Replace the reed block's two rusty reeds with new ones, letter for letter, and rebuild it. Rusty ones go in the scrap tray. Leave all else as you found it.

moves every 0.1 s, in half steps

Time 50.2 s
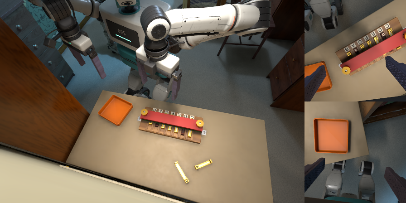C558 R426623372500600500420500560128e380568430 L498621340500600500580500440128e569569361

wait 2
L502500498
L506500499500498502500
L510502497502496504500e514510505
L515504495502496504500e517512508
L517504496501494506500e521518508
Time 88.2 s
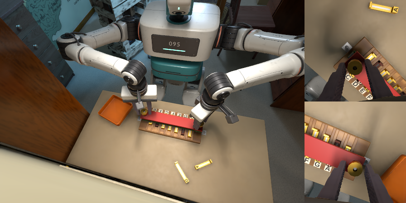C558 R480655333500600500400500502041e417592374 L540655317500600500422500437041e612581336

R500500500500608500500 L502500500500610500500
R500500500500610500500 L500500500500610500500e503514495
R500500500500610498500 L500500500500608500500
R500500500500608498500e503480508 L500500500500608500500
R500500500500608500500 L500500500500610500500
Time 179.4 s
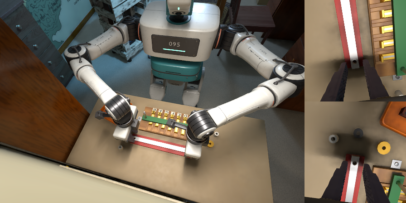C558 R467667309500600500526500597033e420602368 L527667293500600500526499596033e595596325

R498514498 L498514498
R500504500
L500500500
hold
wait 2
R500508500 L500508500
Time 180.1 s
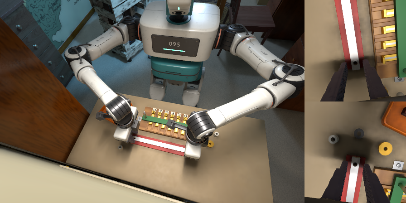C558 R467669309500600500526500597033e420603368 L527668293500600500526500596033e595597324

R500516500 L500516500
R498522500 L500522500
R498522500 L500522500
R500518500 L500520500
R500514500 L500514500
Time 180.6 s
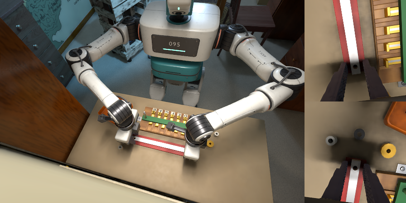C558 R467674309500600500526500597033e420605368 L527674293500600500526500596033e595600324

hold
R500502500 L500502500
hold
hold
R500500500500500500467 L500500500500500500467
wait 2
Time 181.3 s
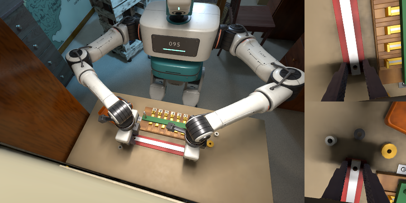C558 R467674309500600500526500597023e420606368 L527675293500600500526500596021e595600324

hold
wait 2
R500498500 L500498500
R500488500 L500488500
R500474502 L502472500
R505454507 L505452507e509470509
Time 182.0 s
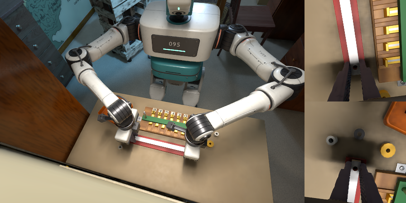C558 R467672309500600500526500597018e420604368 L527672293500600500526500596018e595599324

R511436519 L511436519
R520428535 L520428535
R528428550e494458515 L528428550
R531438558e494462515 L533438558
R534452562e496470513 L534450562
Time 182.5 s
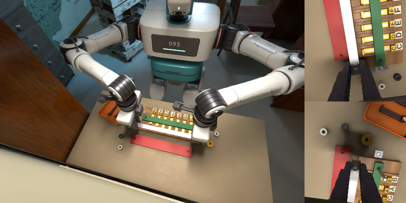C558 R473654320500600499526501597018e419594371 L533654304500600499526501596018e603589329

R531466560 L531466558
R529480554 L528478552
R522498541502500500500 L524498541
R516512528 L516512528
R508520515 L508520515
